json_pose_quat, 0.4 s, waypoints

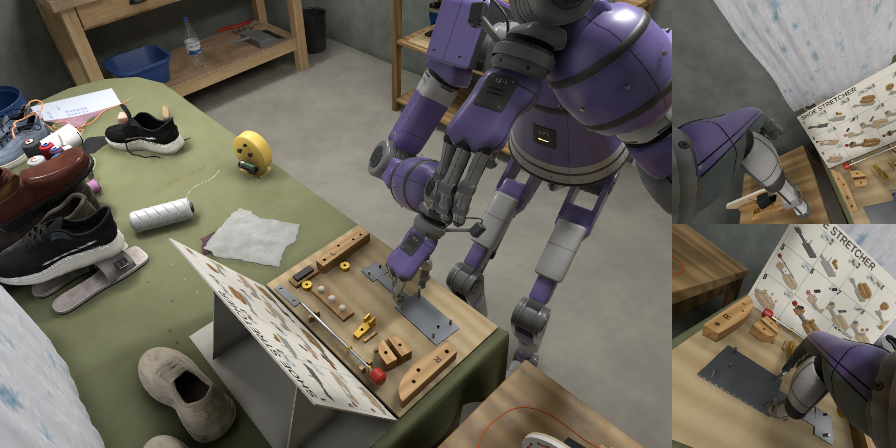R 470 -46 792, 0 0 -100, 98 -19 0, 32, tips 15 12 124, 15 76 125, 6 44 64, -10 42 56. L 567 99 1207, 0 0 -100, -100 0 0, 96, tips 15 12 123, 21 -106 124, 4 -106 125, -13 -107 122. Base. Camera 1008 325 1595, -50 -53 -68, -67 74 -8
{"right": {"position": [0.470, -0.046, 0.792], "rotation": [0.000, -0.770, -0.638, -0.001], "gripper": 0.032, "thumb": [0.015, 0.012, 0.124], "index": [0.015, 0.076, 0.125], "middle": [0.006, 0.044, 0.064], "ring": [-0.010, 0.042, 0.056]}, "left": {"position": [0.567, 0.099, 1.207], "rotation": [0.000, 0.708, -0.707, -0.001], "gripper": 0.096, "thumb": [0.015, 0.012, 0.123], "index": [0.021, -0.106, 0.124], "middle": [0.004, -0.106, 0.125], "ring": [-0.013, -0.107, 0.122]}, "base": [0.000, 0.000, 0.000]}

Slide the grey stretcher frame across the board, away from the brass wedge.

{"right": {"position": [0.470, -0.046, 0.794], "gripper": 0.037, "thumb": [0.015, 0.010, 0.124], "index": [0.015, 0.079, 0.126], "middle": [0.006, 0.044, 0.065], "ring": [-0.010, 0.042, 0.057]}, "left": {"position": [0.568, 0.099, 1.207]}}
